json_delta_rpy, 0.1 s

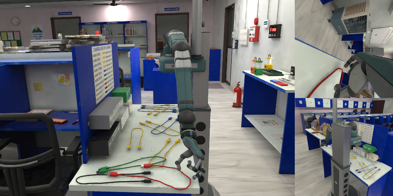R 18 719 27, 48 47 -74, -75 65 -8, 39, tips 15 9 115, 16 84 116, 6 43 74. Base. Camera 64 1573 546, 11 -96 -24, -99 -11 -3

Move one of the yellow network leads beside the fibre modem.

{"arm": {"position": {"x": -0.1, "y": 0.1, "z": 7.1}}}
